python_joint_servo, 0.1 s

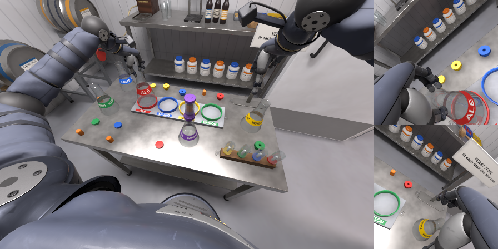R joints 104 33 -76 110 -108 97 -106, 516 -81 327, 0 0 -100, 100 0 0, 96, tips 15 -12 123, 21 106 124, 4 106 125, -13 107 122, -28 104 102. L joints 67 67 -49 93 69 -76 20, 590 414 222, -1 0 -100, -100 3 1, 34, tips 15 -23 124, 24 -71 125, 6 -73 125, -10 -42 56, -22 -42 51. Torso joints 637. Head 17 54. Camera 120 22 559, 56 17 -81, 29 -96 0
right.servo_j([1.820, 0.572, -1.330, 1.920, -1.877, 1.698, -1.854])
right.gripper.move(0.096)
right.move_thumb(0.015, -0.012, 0.123)
right.move_index(0.021, 0.106, 0.124)
right.move_middle(0.004, 0.106, 0.125)
right.move_ring(-0.013, 0.107, 0.122)
right.move_little(-0.028, 0.104, 0.102)
left.servo_j([1.169, 1.162, -0.849, 1.626, 1.211, -1.322, 0.345])
left.gripper.move(0.034)
left.move_thumb(0.015, -0.023, 0.124)
left.move_index(0.024, -0.071, 0.125)
left.move_middle(0.006, -0.073, 0.125)
left.move_ring(-0.010, -0.042, 0.056)
left.move_little(-0.022, -0.042, 0.051)
torso.move(0.637)
head.move(0.297, 0.938)

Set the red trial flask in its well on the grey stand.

right.servo_j([1.821, 0.573, -1.330, 1.921, -1.877, 1.698, -1.853])
left.servo_j([1.147, 1.169, -0.853, 1.633, 1.196, -1.295, 0.346])
left.gripper.move(0.019)
left.move_thumb(0.016, -0.044, 0.119)
left.move_index(0.023, -0.061, 0.123)
left.move_middle(0.006, -0.062, 0.122)
left.move_little(-0.021, -0.041, 0.051)
